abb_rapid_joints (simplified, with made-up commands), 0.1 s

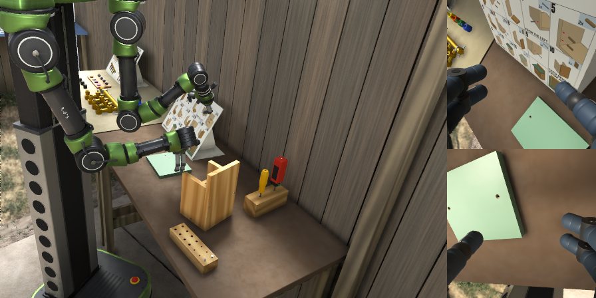R joints -49 13 85 59 -86 101, 300 243 971, -21 27 -94, 60 -72 -34, 79, tips 0 -49 145, 12 48 146, -12 47 146. L joints 26 -6 140 -20 -111 120, 286 471 1146, -44 60 -67, 82 -2 -56, 69, tips 0 44 145, 12 -43 146, -12 -43 147. Torso joints 758. Base. Camera 889 -960 1781, -27 84 -48, 93 36 11
T_ROB_R: MoveAbsJ [-48.8,13.2,85.4,58.7,-85.9,101.1], v10, fine, tool0;
T_ROB_R: g_MoveTo 79.4;
T_ROB_R: Set_thumb [0.0,-48.8,145.2];
T_ROB_R: Set_index [11.5,48.0,146.3];
T_ROB_R: Set_middle [-11.5,47.3,146.2];
T_ROB_L: MoveAbsJ [25.6,-5.7,140.3,-19.7,-110.8,119.8], v10, fine, tool0;
T_ROB_L: g_MoveTo 69.4;
T_ROB_L: Set_thumb [0.0,43.6,145.2];
T_ROB_L: Set_index [11.5,-42.8,146.4];
T_ROB_L: Set_middle [-11.5,-42.9,146.8];
Set_torso [758.1];
Set_base [0.0,0.0,0.0];

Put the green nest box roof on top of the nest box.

T_ROB_R: MoveAbsJ [-55.8,21.3,70.1,59.5,-84.0,94.8], v800, fine, tool0;
T_ROB_R: g_MoveTo 79.7;
T_ROB_R: Set_thumb [0.0,-48.8,145.1];
T_ROB_R: Set_index [11.5,48.0,146.2];
T_ROB_R: Set_middle [-11.5,46.9,146.1];
T_ROB_L: MoveAbsJ [46.8,-8.5,141.3,-3.0,-106.7,124.5], v1000, fine, tool0;
T_ROB_L: g_MoveTo 69.9;
T_ROB_L: Set_thumb [0.0,43.9,145.2];
T_ROB_L: Set_index [11.5,-43.1,146.5];
T_ROB_L: Set_middle [-11.5,-43.3,146.9];
Set_base [-0.1,-0.1,0.0];
